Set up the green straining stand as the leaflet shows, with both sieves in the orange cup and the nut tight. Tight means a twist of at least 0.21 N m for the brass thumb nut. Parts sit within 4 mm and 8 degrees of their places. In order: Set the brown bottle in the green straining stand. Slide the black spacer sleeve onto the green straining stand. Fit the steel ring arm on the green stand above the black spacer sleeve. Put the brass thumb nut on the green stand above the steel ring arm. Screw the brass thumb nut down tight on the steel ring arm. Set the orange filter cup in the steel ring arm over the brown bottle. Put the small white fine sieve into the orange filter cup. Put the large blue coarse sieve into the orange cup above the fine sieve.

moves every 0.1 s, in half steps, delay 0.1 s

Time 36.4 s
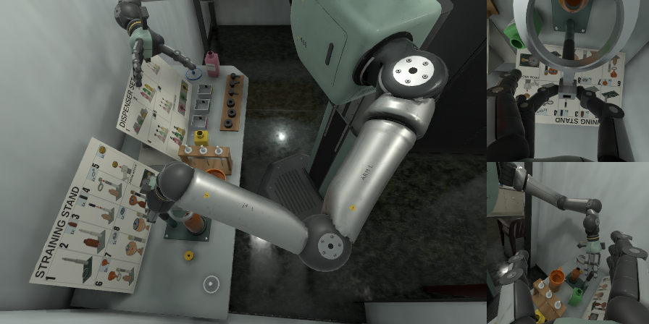C561 R441621389553512416422467446126t500425645i523574647m500574647r477574647e461629498 L426675315446584506490501400020t500519644i523422645m500481646r477422645e529622277

L502508500
L504508501
L504508501
L504508501
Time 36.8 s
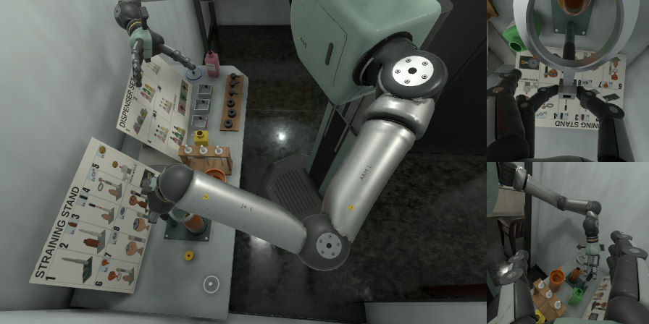C561 R441621389553512416422467446126t500425645i523574647m500574647r477574647e461629498 L426677315447584506490501400020t500519644i523422645m500481646r477422645e529623278

L502508500
L502508498
L504510499
L502510498
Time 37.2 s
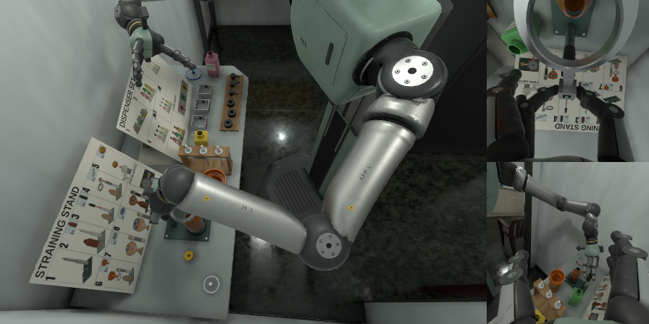C561 R441621389553512416422467446126t500425645i523574647m500574647r477574647e461629498 L426679316447584506490501400020t500519644i523422645m500481646r477422645e530624278

L502510498
L504510499
L504510499
L502508498
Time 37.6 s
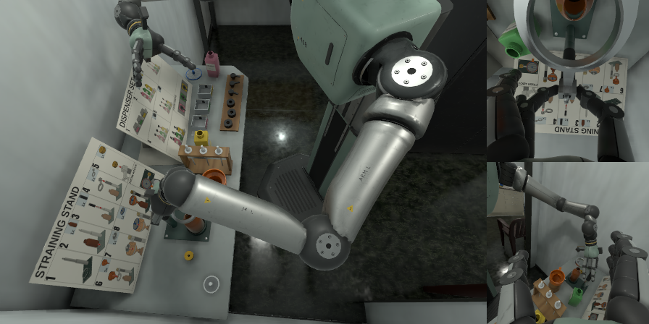C561 R441621389553512416422467446126t500425645i523574647m500574647r477574647e461629498 L426682316447584506490502400020t500519644i523422645m500481646r477422645e530625278

L502508498
L504506499
hold
L504502499
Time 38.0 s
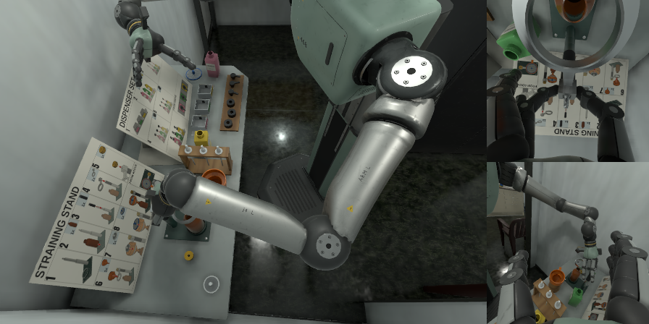C561 R441621389553512416422467446126t500425645i523574647m500574647r477574647e461629498 L426683316447584506490502400020t500519644i523422645m500481646r477422645e530626278

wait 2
Lt500490496m500518493
L504500499t500500501m500501500
Lt500501500m500499500
hold
Lt500501500
L506496499t500502500i500498499m500500499r500498499
L516480498t500506500i500497499m500497500r500497499
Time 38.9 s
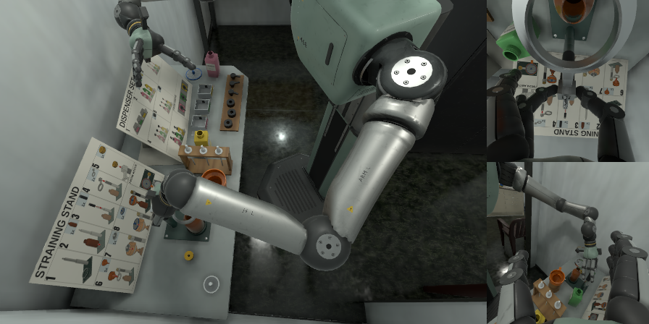C561 R441621389553512416422467446126t500425645i523574647m500574647r477574647e461629498 L426684315447584506490501400025t500520645i523422645m500478647r477422645e530626278

L527464494504494501500t500510500i500486493m500492500r500487492
L532460486514478498500t500512500i500483491m500488500r500486492
L532466476525464496500t500510500i500484490r500486492
L529478470531456494500t500507500i500489492m500495500r500486490
